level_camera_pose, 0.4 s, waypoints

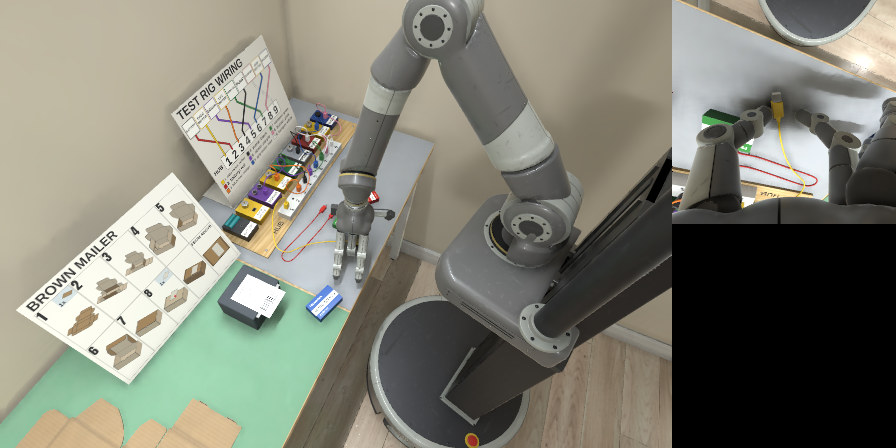R 54 952 614, 0 100 -1, -16 -1 -99, 30, tips 0 -28 176, 30 124 157, 0 25 178, -30 125 157. Base. Camera 1777, 0 82 58, 100 0 0
R513738404500600499484499401030t500500500i500500500m500500500r500500500 B500500500

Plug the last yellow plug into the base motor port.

R513738404500600500488500401030
